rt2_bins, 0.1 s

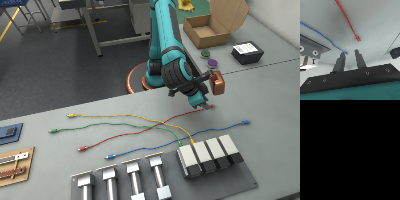R 642 232 93, -5 64 -76, -100 -7 0, 30. Camera 1035 35 625, -60 -6 -80, -7 100 -3

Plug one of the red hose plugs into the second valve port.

0 122 131 125 129 127 142 185
